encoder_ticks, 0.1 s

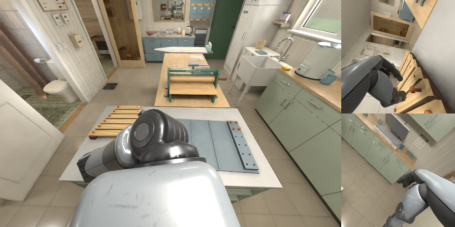R joints 80 53 -44 95 -117 94 -129, 585 -68 490, 0 0 -100, 100 0 0, 96, tips 17 -13 122, 29 106 123, 6 107 125, -18 107 121. L joints -55 11 30 105 -27 -76 65, -86 652 118, -65 14 -74, 9 -96 -26, 13, tips 17 -26 123, 25 -67 125, 6 -44 75, -13 -40 66. Torso joints 861. Base. Head 83 45. Camera 60 81 738, 9 71 -70, 99 -12 0
2955,2654,1545,3126,722,3115,578,96,17,-13,122,29,106,123,6,107,125,-18,107,121,1427,2175,2385,3247,1736,1179,2793,13,17,-26,123,25,-67,125,6,-44,75,-13,-40,66,861,0,0,2048,2994,2557

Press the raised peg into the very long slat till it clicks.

2955,2653,1545,3126,722,3115,578,96,17,-13,122,29,106,124,6,107,125,-18,107,121,1427,2176,2387,3250,1738,1174,2789,13,16,-26,123,25,-66,125,6,-44,74,-13,-40,66,860,0,0,2048,2993,2557
